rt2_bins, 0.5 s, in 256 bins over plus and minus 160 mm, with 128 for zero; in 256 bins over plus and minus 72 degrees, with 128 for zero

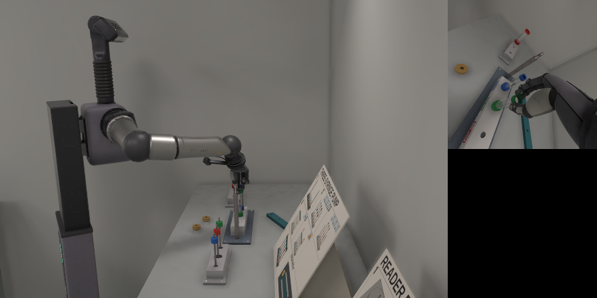R 409 -354 132, 0 0 -100, 70 72 0, 17, tips 13 24 105, 20 54 105, 6 54 105, -8 34 56. Base. Camera -221 -1710 604, 39 90 -21, 91 -40 -4

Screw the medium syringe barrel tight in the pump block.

0 127 128 128 128 129 48 253 129 134 126 127 125 127 128 127 127 128 128 126 128 128 128
